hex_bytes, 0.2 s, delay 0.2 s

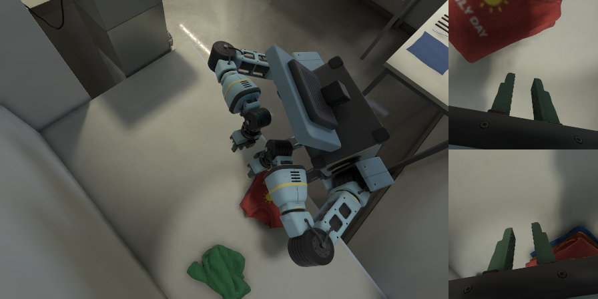R 132 934 407, -22 97 -12, 87 25 43, 25. L 196 936 298, -21 97 -9, -87 -23 -44, 25. Base. Camera 1117, 7 92 39, 100 -8 0

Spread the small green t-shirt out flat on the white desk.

800800800800800800C60800800800800800800C658118107ED
